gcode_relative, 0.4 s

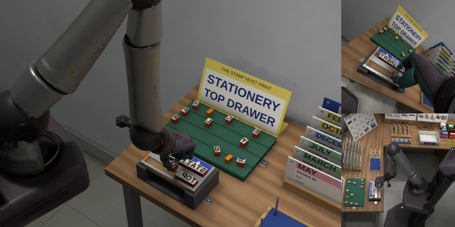R 395 -59 90, 0 1 -100, 97 24 0, 8, tips 15 30 124, 15 62 125, 7 45 62, -10 43 56, -22 42 51. Base. Camera -167 -778 1087, 46 59 -67, 77 -63 -3

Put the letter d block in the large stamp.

G91 G1 X0.9 Y-0.6 Z-6.7 A-0.7 B-0.2 C-1.0 S0.0
